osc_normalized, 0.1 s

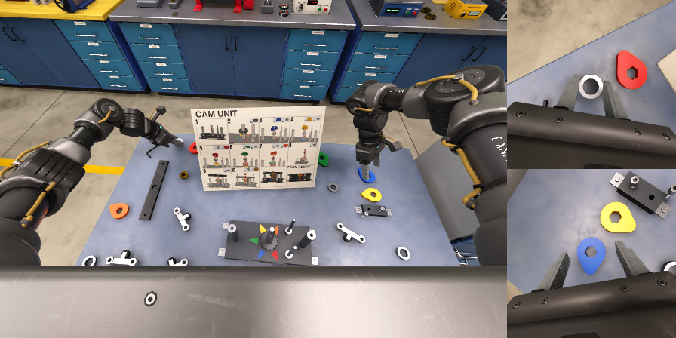R 515 -441 905, -36 -34 -87, -69 73 0, 74. L 677 328 880, 37 -36 -86, -71 -71 0, 37. Base. Head 0 57. Camera 121 0 1523, 54 0 -84, 0 -100 0

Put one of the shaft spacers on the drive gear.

[0.000, 0.000, 0.000, 0.000, 0.000, 0.000, -0.34, -0.094, -0.034, 0.100, 0.002, -0.003, -0.091, 0.55, 0.000, 0.000, 0.000, 0.000, 0.000]
